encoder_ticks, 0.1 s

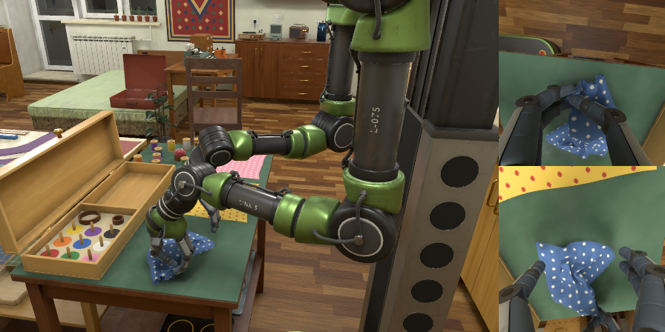R joints -33 -8 105 -27 -67 -136, 432 -48 816, 1 1 -100, -99 13 0, 110, tips 0 -64 146, 12 62 147, -12 63 147. L joints -21 -11 105 -15 -57 -156, 442 109 797, 0 0 -100, 100 -1 0, 0, tips 0 -10 139, 12 -18 145, -12 -19 145. Torso joints 667. Base. Camera 178 773 1371, 11 -90 -42, -99 -13 1
1675,1961,3245,1745,1288,502,110,0,-64,146,12,62,147,-12,63,147,1809,1926,3244,1872,1396,276,0,0,-10,139,12,-18,145,-12,-19,145,667,0,0,2048

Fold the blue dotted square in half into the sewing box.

1672,1963,3250,1742,1278,507,99,0,-56,146,12,57,147,-12,58,147,1809,1926,3244,1872,1396,276,0,0,-27,127,12,0,138,-12,1,137,667,0,0,2048
